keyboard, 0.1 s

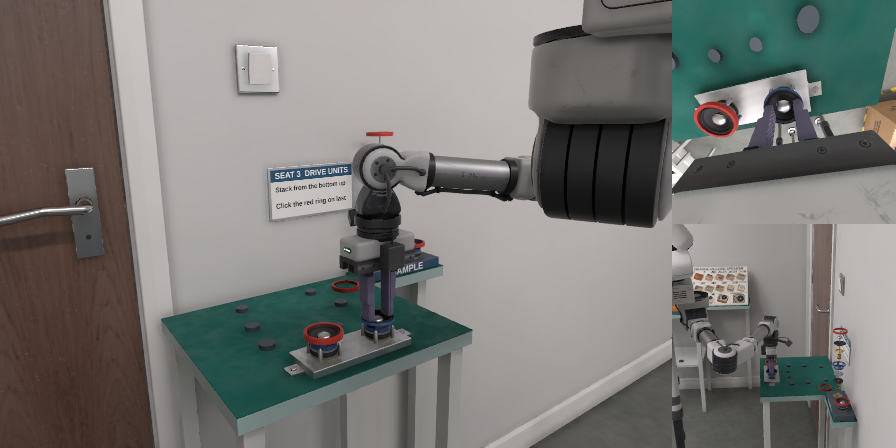R 60 297 702, 0 100 0, 83 0 56, 26. Base. Camera 354, 0 22 98, 100 2 0

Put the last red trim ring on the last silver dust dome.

> a1 r4 w3 z40
